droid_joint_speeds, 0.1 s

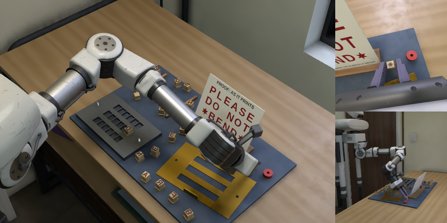R joints -11 93 103 110 132 78 -98, 717 -345 33, 62 -12 -77, -18 -98 1, 26. Torso joints 599. Base. Camera -46 -636 1036, 56 41 -72, 59 -81 0

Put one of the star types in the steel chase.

[0.00, 0.00, 0.00, 0.00, 0.00, 0.00, 0.00, 1.00, 0.000, 0.000, 0.000, 0.00]
